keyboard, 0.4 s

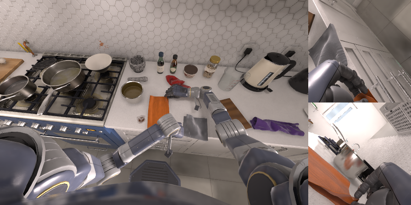R 86 635 455, -65 73 21, -75 -67 0, 0, tips 15 36 124, 16 57 125, 6 43 73, -10 41 62, -22 39 57. L 84 641 204, -36 89 27, -93 -37 1, 6, tips 15 -37 124, 23 -58 125, 6 -57 125, -10 -40 63, -22 -39 56. Base. Head 6 57. Camera 1095, 0 84 54, 100 0 0

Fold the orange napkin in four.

R> thumb 0 10 -3 index 1 -8 -2 middle 0 0 -2 little 0 1 -1 L> x1 thumb 0 -1 0 index 0 4 0 middle 1 0 1 ring 0 0 2 little 1 0 3
